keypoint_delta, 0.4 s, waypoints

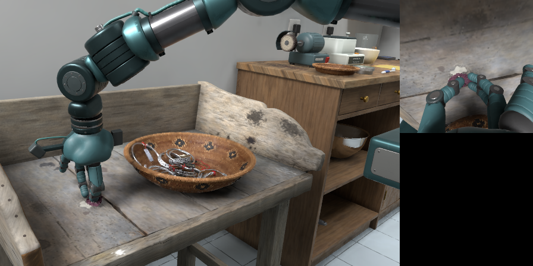R -206 363 700, 0 99 12, -54 -11 84, 6, tips 0 -13 145, 35 102 129, 12 10 147, -12 11 147, -35 102 129. Camera 384, 2 30 95, 100 -6 0

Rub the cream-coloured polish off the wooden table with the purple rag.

R484501496504500498499499506t500499500i500500500m500500500r500500500l500500500
